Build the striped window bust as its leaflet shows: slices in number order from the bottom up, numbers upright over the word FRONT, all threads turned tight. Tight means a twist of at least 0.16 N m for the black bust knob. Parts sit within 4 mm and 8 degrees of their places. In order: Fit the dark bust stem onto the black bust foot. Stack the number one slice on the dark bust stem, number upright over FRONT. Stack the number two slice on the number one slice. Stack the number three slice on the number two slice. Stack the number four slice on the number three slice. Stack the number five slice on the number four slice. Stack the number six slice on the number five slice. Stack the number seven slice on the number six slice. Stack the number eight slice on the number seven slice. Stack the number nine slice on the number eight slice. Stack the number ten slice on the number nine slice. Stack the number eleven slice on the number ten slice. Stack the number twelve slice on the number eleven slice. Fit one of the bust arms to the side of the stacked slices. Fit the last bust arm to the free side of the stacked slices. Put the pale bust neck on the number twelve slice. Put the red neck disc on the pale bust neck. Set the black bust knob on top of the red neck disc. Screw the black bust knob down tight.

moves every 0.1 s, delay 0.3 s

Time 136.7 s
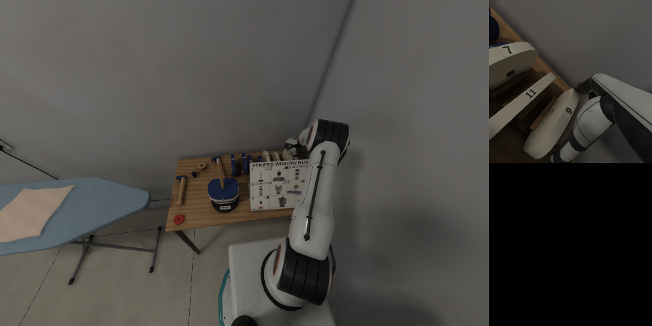C550 R583713439513599493477510597136t522481672i530644678m505657676r482646672l460644647e560580336

Ri501506498r498514495l496504497
Rr499514494l497504497
Ri500506498r499512494
Ri500506497r499509496l499504497
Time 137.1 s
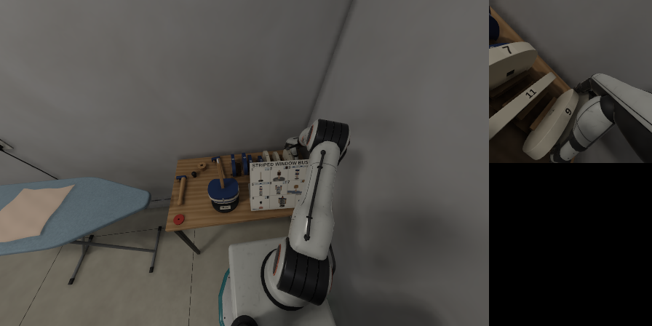C550 R583713439513599493477510597136t522481673i531649677m506658676r481658669l456652643e560580336

Ri500507497m500487503l499504497
hold
hold
hold
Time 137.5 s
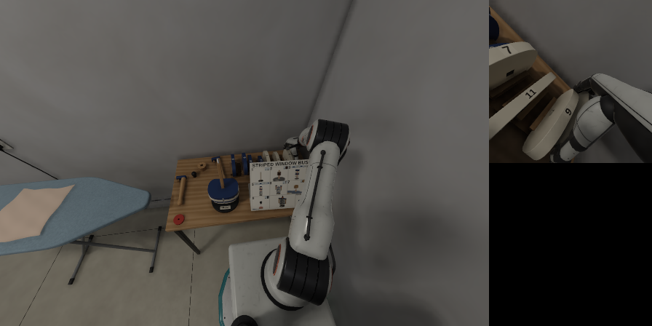C550 R583713439513599493477510597136t522480672i531656674m506657675r479674662l454652643e560581336

R500496498
R500492498
R500487499
R500485499
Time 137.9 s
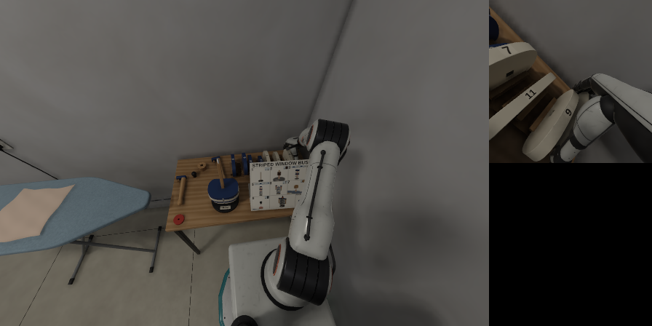C550 R583713439513599494477509597136t521479672i532662672m505656676r479676661l455652643e560580336

R500490499
R500495499
hold
hold
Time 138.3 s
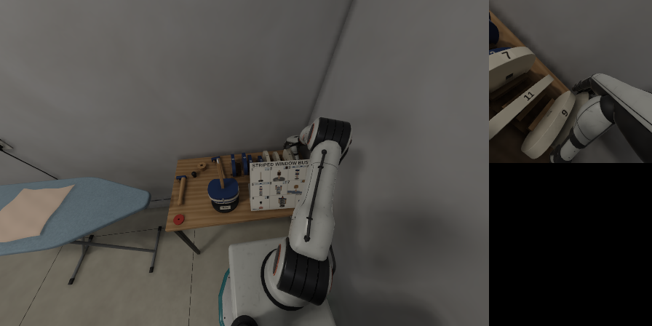C550 R583709438513599493477510597136t522480672i532662672m505657676r479676661l454652643e560578335

hold
R499491499
R499482499
R499469499
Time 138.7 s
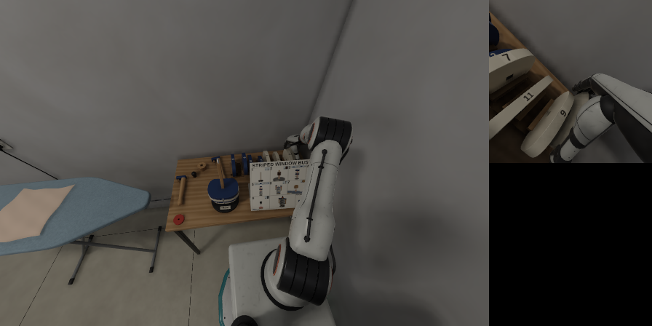C550 R583708438513599493477510597136t522480672i532662672m505657676r479676661l454652643e560577334

R498460497500499499500
R496451493499495497500
R492448488497490494500
R487447483495484491500
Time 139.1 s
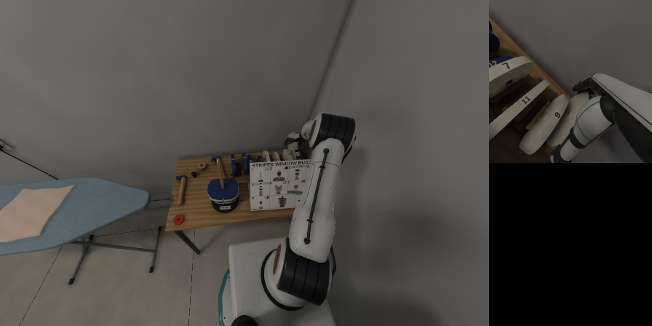C550 R583699438513599493477510597136t522480672i532662672m505657676r479676661l454652643e559573332

R483448479494480488500
R481451477493479486500
R480454476493479486500
R478458477492479486500
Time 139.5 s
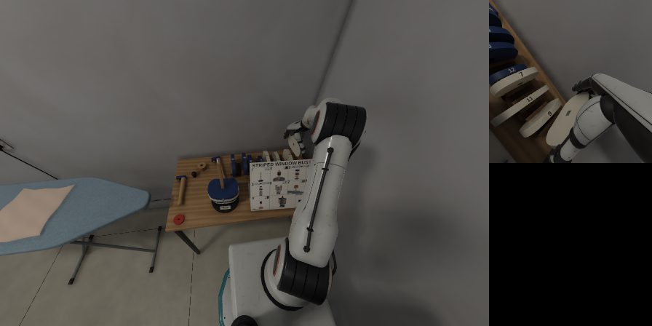C550 R580677433525597493461516591136t522480672i532662672m505657676r479676661l454652643e554560324

R477460477492479486500
R477464478492479486500
R476467478492479486500
R475469479492480486500
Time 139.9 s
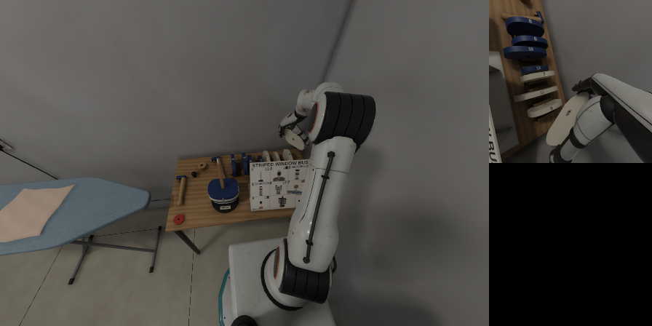C550 R572658424546588497440534572136t522480672i532662672m505657676r479676661l454652643e546549313

R474471479491480485500
R474473480491480485500
R474475480492481485500
R474476480492481485500
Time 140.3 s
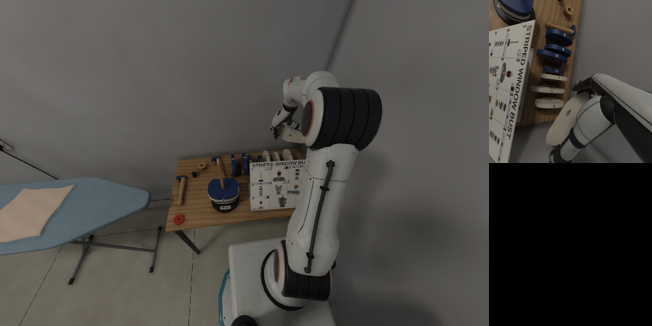C550 R563643415564577506430554546136t522480672i532662672m505657676r479676661l454652643e539542304

R473477480492481485500
R473480480492481485500
R473481480491481485500
R474482480491481484500
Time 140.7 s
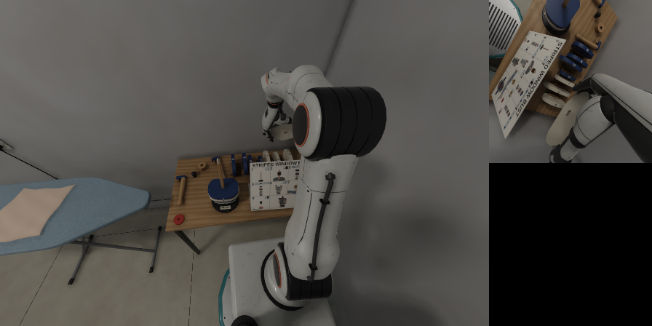C550 R553632408576562520435574518136t522480672i532662672m505657676r479676661l454653643e533537296

R475483480492481484500
R475484480492482484500
R475485480492482484500
R475486480493482483500
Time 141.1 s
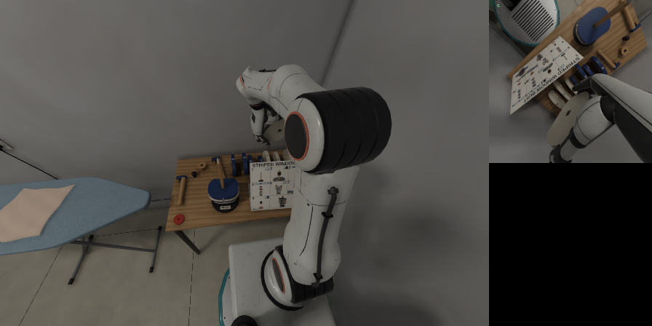C550 R541623401580547537452587491136t522480672i532662672m505657676r479676661l454653643e528535288

R475488480493482483500
R476489481493482483500
R477490481493483482500
R477491481493483482500
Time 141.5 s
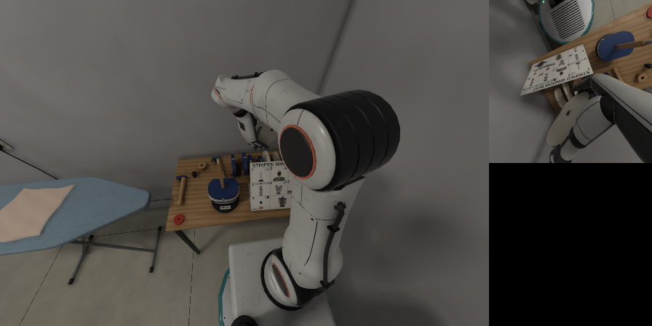C550 R530616394576533556480594471136t522480672i532662672m505657676r479676661l454653643e525533282

R477492482493483482500
R478493482494484481500
R478494483495484481500
R478496483495484481500
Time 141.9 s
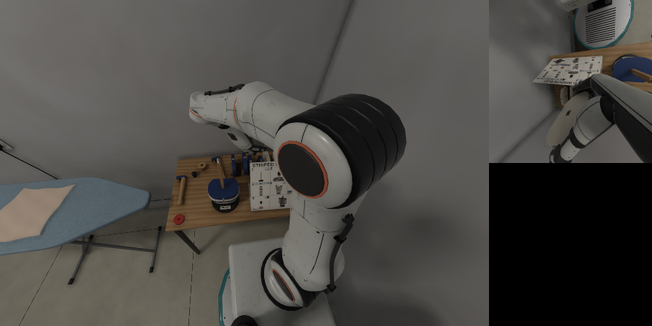C550 R519611387565521573514591460136t521480672i532662672m505657676r479676661l454653643e524532277

R478497484495484481500
R478498484496484480500
R478499485497485480500
R478502485497485480500
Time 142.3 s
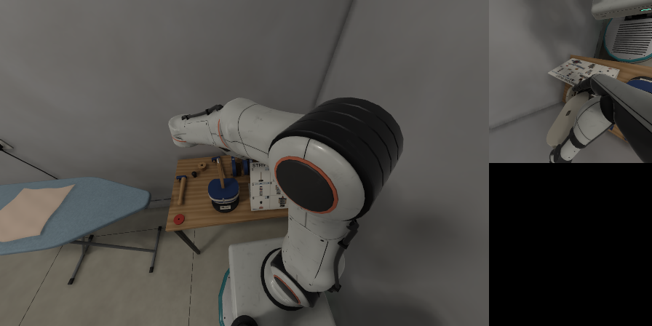C550 R508609380550512586549578461136t521480672i532662672m505657676r479676661l454653642e522532274

R477504486497485480500
R477507486497486480500
R478509487497486480500
R478512488497486479500
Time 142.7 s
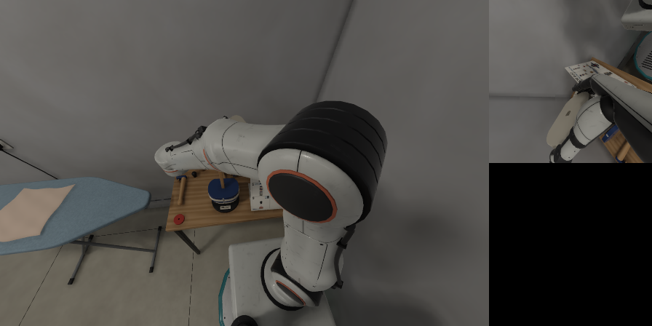C550 R497608374530505595578556473136t521480672i532662672m505657676r479676661l454653642e519532273

R477515489497486479500
R477519490497486480500
R477521490497486480500
R480520490497487481500
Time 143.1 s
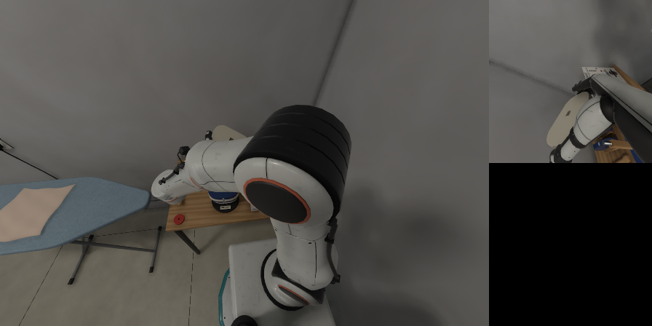C550 R485613369509505599596526490136t521480672i532662672m505657676r479676661l454653642e513534273

R483516492498490484500
R489511495499493490500
R494506497499496494500
R498502499499498497500
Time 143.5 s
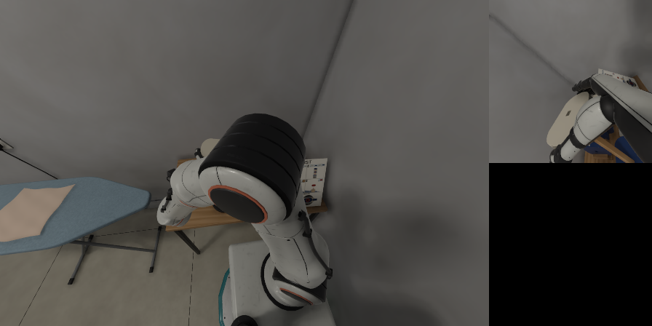C550 R474622365492510599600497509136t521480672i532662672m505657676r479676661l454653642e503537274

R500500499
hold
hold
hold
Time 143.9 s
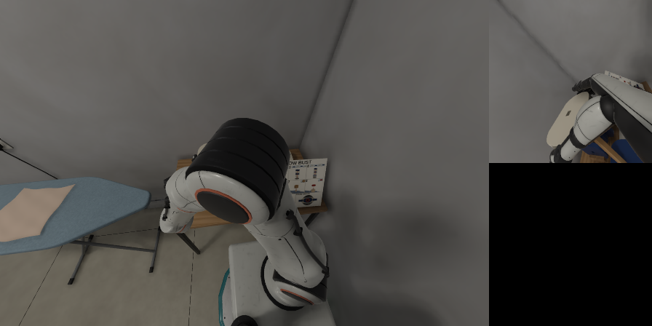C550 R471625364487512598598488514136t521480672i532662672m505657676r479676661l454653642e499539275

hold
hold
R503500501
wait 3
Ri501506497r500504498l500504497
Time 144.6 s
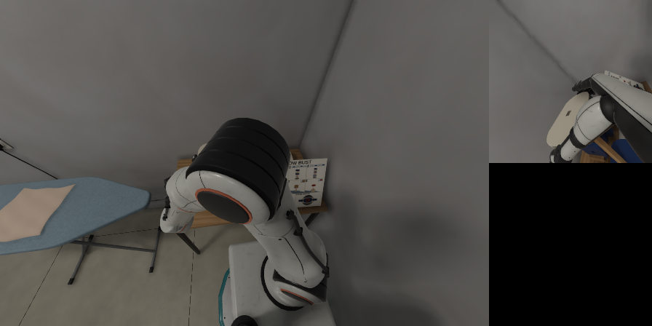C550 R471625365487512598598489514136t521480672i532662672m505657676r479676661l454653642e499539275

Rl499504497
Ri501506497r500504498
Ri500503498r500503499l498504497
hold
Ri500502499
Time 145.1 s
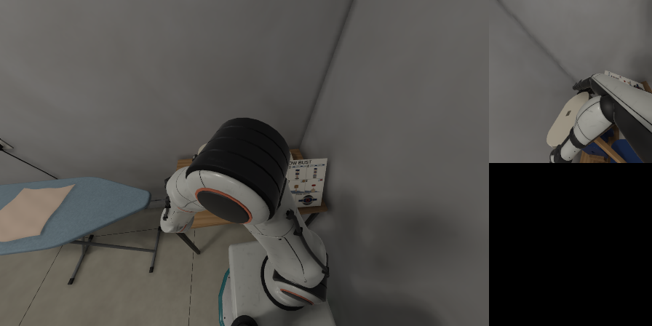C550 R471625365487512598598489514136t521480672i532667669m505657676r479680659l454654642e499539275

Ri500505497l499504497
hold
hold
R502505499500500499500
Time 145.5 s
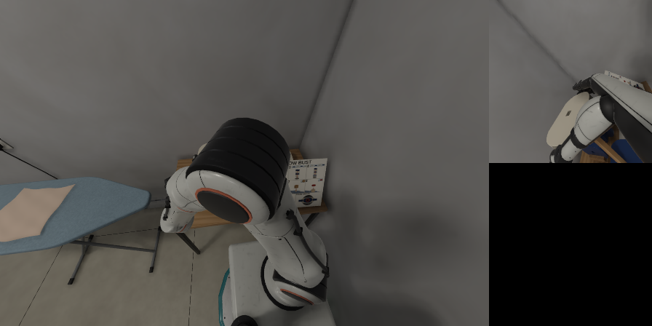C550 R471625365487512598598489514136t521480672i532667669m505657676r479682659l453656640e499539275

R502511498
R502516498502500501500
R502518498504500504500
R503518498505500506500
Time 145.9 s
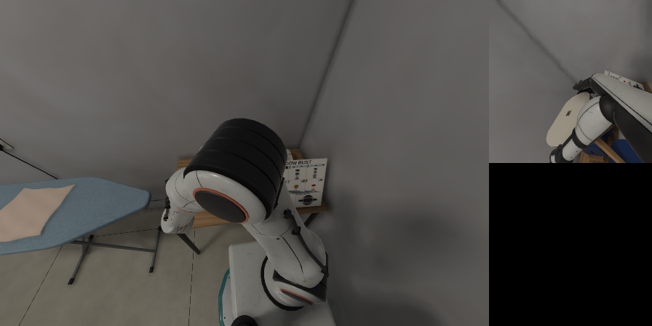C550 R472627364487512598598488514136t521479671i532667669m505657676r479682659l452659638e498539275

R504515497505500506500
R504510498503500504500
R502506500
R499503502
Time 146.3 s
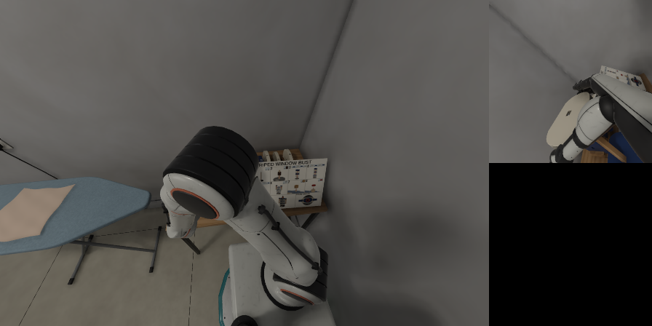C550 R472634363487505599599493513136t520479671i532667669m505657676r479682659l452659638e490544278

R497502504498500499500
R498501503497500497500
R500500501496500495500
R501501500495500494500
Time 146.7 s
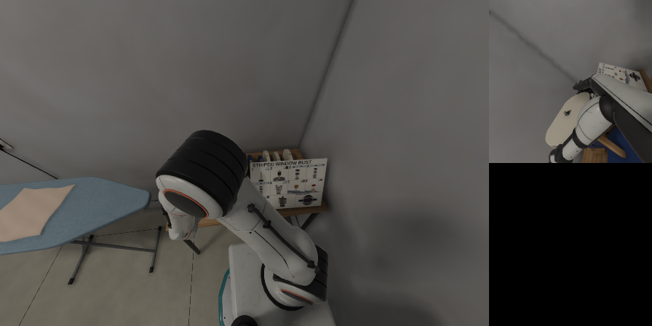C550 R472637364487503599599495513136t521479671i532667669m505657676r479682659l452659638e486547280

R501501500495500494500
R501500500497500497500
R502499499
hold
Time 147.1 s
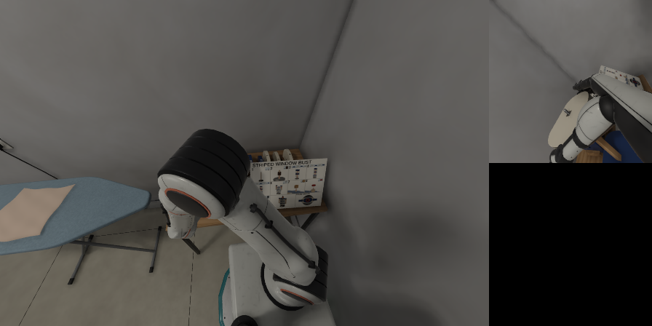C550 R471638364487510599598489514136t521479671i532667669m505657676r479682659l452659638e487546279

hold
R502510500
R502523500
R501537500
R501548500
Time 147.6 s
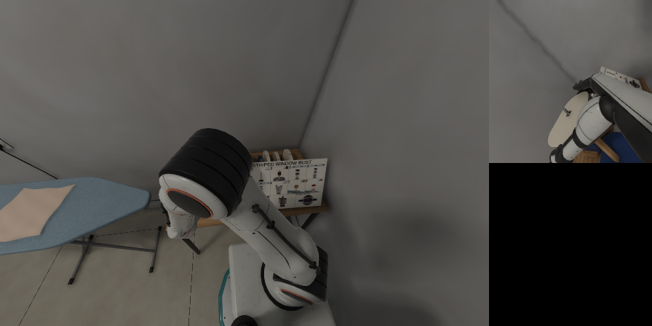C550 R471638364488512598598487514136t521479671i532667669m505657676r479682659l452659638e488546279

R501554500
R501554500
R501552500
R502551500
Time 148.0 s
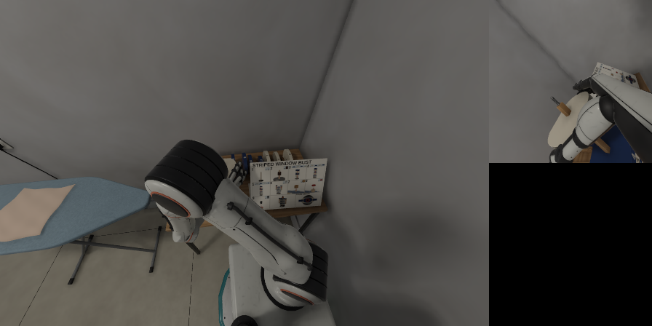C550 R471653364488511599598488514136t521479671i532667669m505657676r479682659l452659638e476557284

R502544500
R501534500
R501522500
R501511500
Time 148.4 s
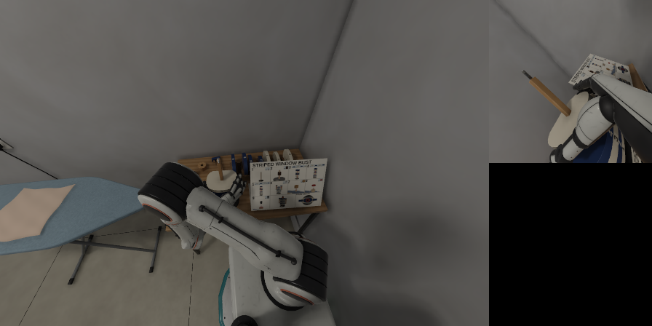C550 R472677364488511599598487513136t521479671i532667669m505657676r479682659l452659638e462577289

hold
R501500500
hold
hold
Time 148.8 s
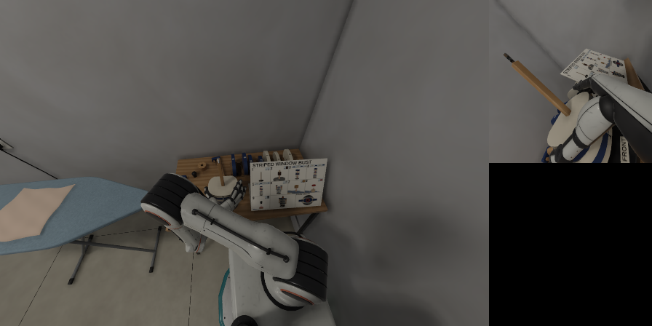C550 R472688364488511599598488514136t522479671i532667669m505657676r479682659l452659638e458587291

Rt499505502i500502499m500494501l499502498
Rt500499500i500501500m500499500l500501500
Rt498499499i500501499m500501499r500501499l500501499
Rt501499499i500501499m500501499r500502498l500502498
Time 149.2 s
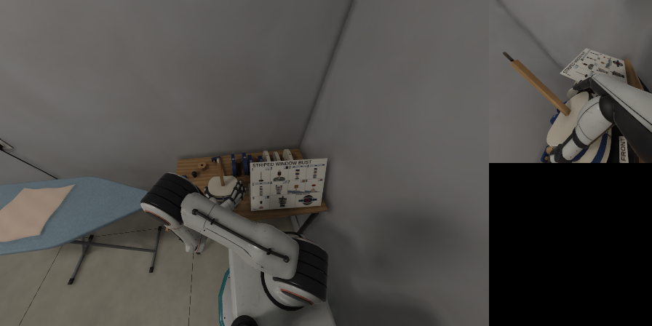C550 R472688364488512598598488514136t523479671i532667669m506657676r479682659l452659637e458587291

Rt504498498i500503498m500502498r500503497l500503498
Rt501497498i500503498m500503498r500503497l500503498
R501499500t495489495i499507494m500510492r501503495l502507494
Rt495485491i499506493m500509491r502498498l504507493
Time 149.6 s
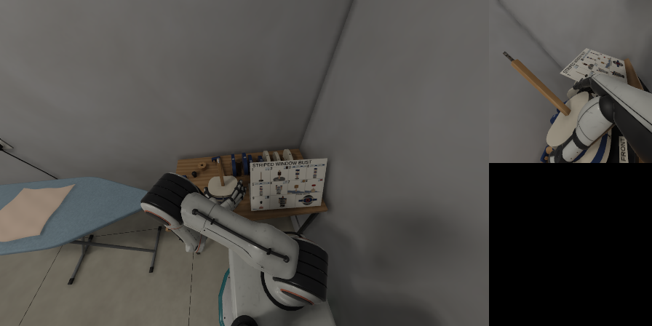C550 R472688364487512598598487514136t523477670i532668668m506659675r479684657l452661636e458587291

Rt498490495i499504495m500508492r503490502l505505495
Rt501494497i499497500m500503496r502488504l504501499
Rt500496498i499495502r501490504l503499501
Rt501500500r501495502
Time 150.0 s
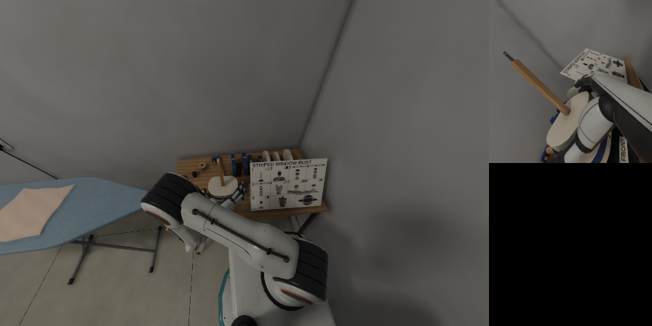C550 R472688364488512598598487514136t521467664i531675661m506668666r480684654l456667630e458587291

Ri500498501r501497501
Rt500501500
R501495496i500499500
R502488490
R506481483501502502500
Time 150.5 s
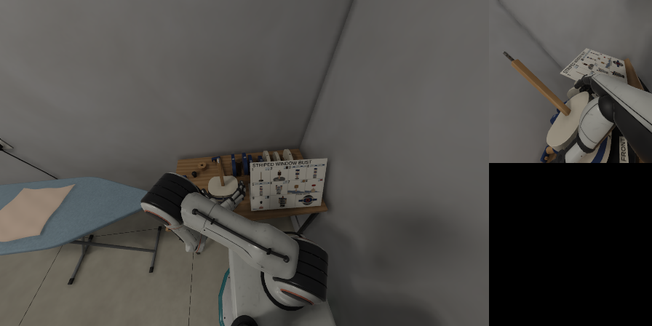C550 R472688364488512598598487514136t522463663i530670663m506670664r482671658l459667631e458587291

R511476476504504507500
R517475473508507512500
R522476473512510516500
R525477477513512519500
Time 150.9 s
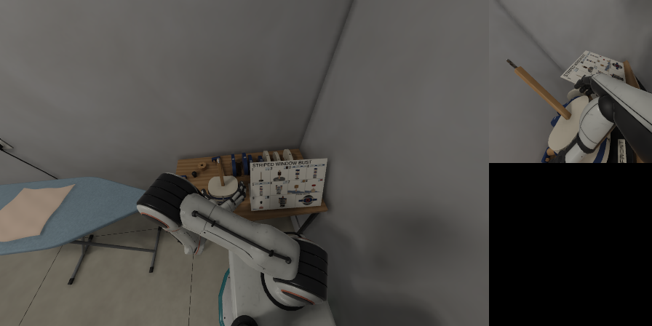C550 R473684360488512599598488513136t522465663i530669663m506670664r482671658l459667631e459582287

R526476481513513520500
R526474485513514519500
R525473489513514519500
R525473492513514520500
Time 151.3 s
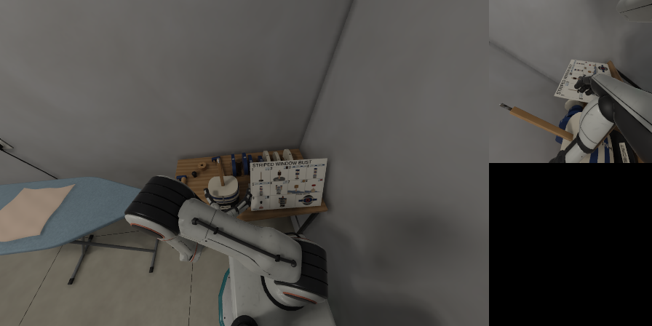C550 R482672349501495600600510500136t522465663i530669663m506670664r483671658l460667631e461575281

R525474495512514520500
R524475498512514519500
R524475500512515519500
R523477501511515519500
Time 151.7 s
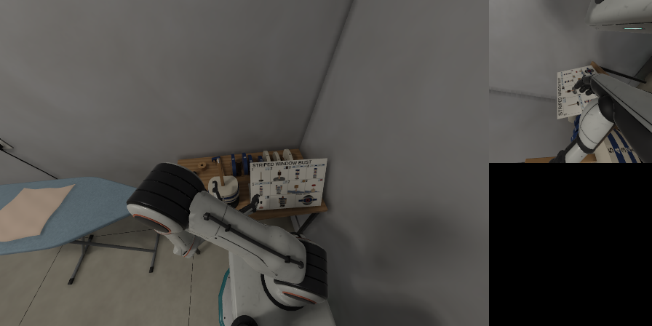C550 R494660343524480595591540486136t522465663i530669663m506670664r483671658l460667631e468564281

R522478502511515519500
R521479504512515518500
R520480505512515518500
R519481506512515518500
